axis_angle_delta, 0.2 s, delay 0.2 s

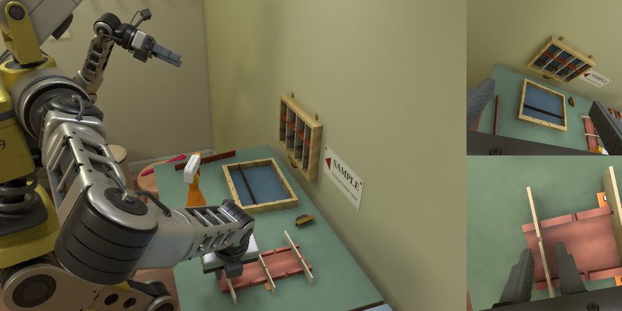R 249 -363 25, 11 33 -94, 94 -34 0, 25. L 432 128 333, 66 -59 -46, -43 -80 41, 110. Base. Camera -51 -844 666, 48 70 -52, 81 -58 -3

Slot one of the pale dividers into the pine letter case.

right gripper: 0.0
base: 0.0 0.0 0.0
